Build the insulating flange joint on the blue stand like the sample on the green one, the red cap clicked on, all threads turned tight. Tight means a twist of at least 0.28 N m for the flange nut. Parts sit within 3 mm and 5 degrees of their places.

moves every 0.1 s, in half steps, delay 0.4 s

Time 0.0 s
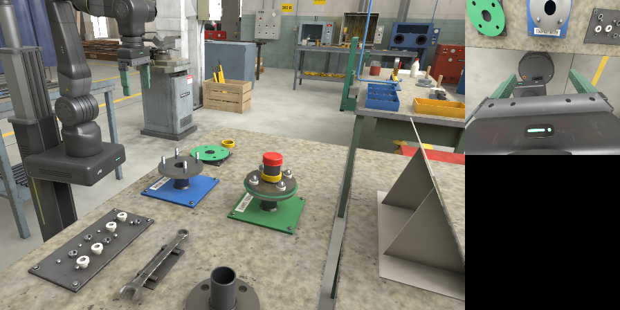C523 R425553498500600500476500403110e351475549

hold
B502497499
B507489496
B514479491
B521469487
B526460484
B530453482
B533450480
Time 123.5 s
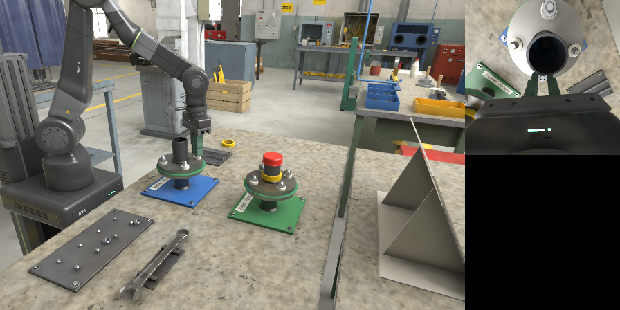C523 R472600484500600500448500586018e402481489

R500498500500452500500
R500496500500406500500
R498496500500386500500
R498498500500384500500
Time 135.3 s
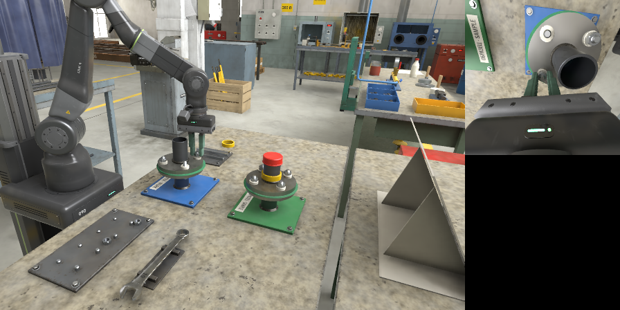C523 R472600484500600500409500542018e402481490

hold
hold
hold
hold
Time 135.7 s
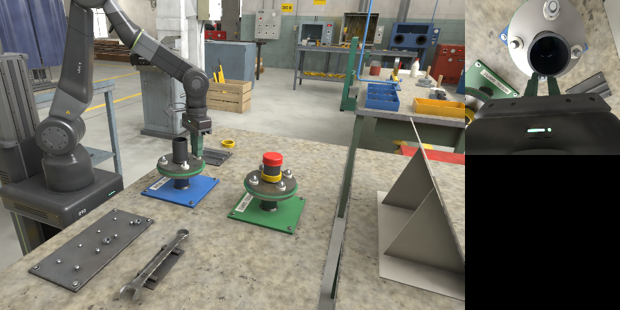C523 R472601484500600500448500586018e402481490

R498500498500474500500
R498500498500426500500
R498498500500394500500
R500498500500384500500
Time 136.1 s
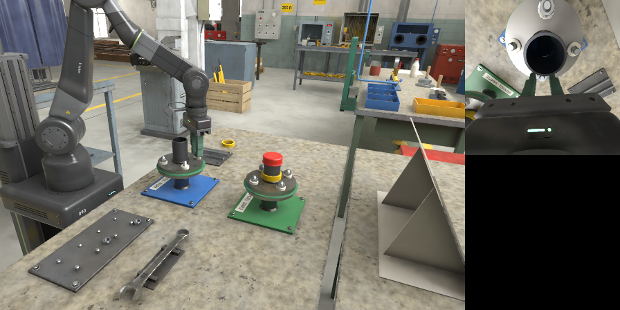C523 R472600484500600500449500586025e402481490

R500498498500382500500
R498500498500382500500
R498500500502384500500
R498498500500384500500
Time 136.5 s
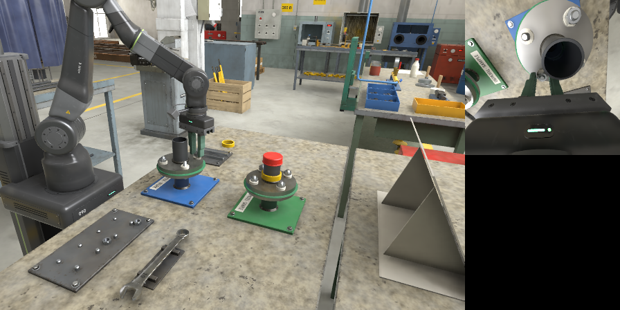C523 R472600484500600500410500543025e402481490

R498498498500382500500
R498500498500382500500
R500500498500382500500
R498498500500382500500
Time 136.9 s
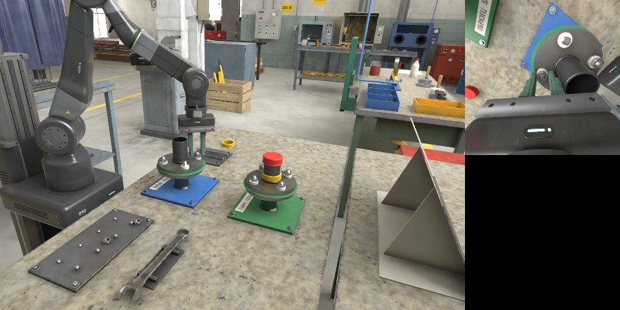C523 R472600484500600500410500456025e402481490

R498498500500384500500
R498500500500384500500
R498500498500382500500
R498498498500382500500
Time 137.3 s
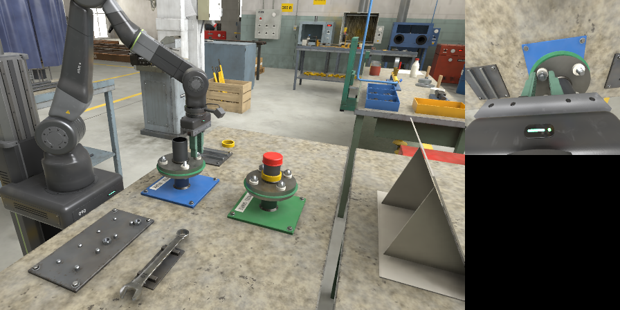C523 R472600484500600500479500402025e402481489

R498498498500384500500
R500498500500384500500
R500500500500382498500
R498500500500382498500
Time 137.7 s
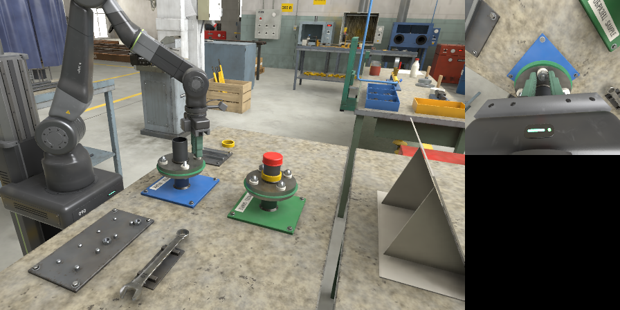C523 R472600484500600500563500423025e402481489

R498498498500382500500
R498498498500382500500
R498500498500392500500
R498498500500408500500
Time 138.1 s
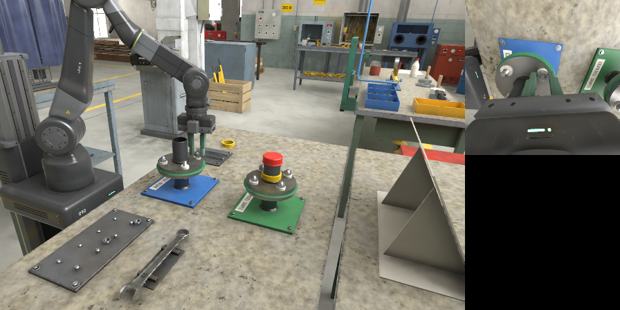C523 R472601484500600500600500501025e402481490

R500498500500438500500
R500498500500472500500
R498500498
hold
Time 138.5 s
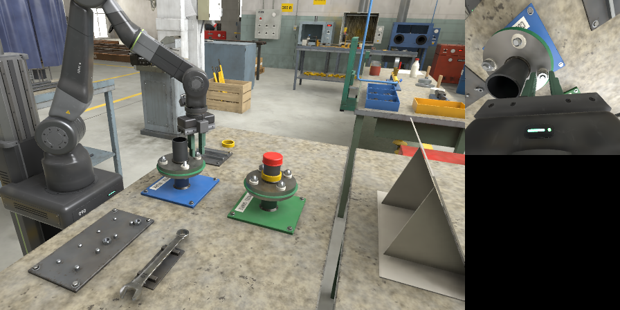C523 R472600484500600500565500576025e402481490

hold
R498498500500500498475
hold
hold
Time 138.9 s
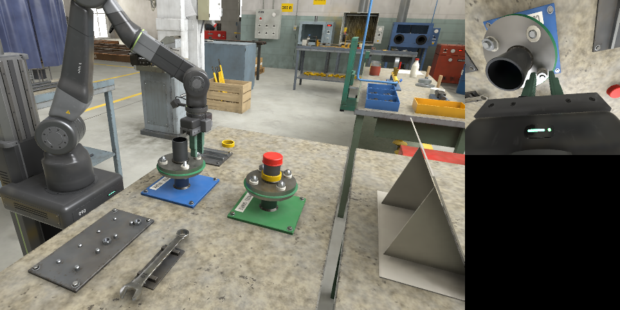C523 R472600484499600500549500587025e403482490

hold
hold
hold
R500500498500528500500
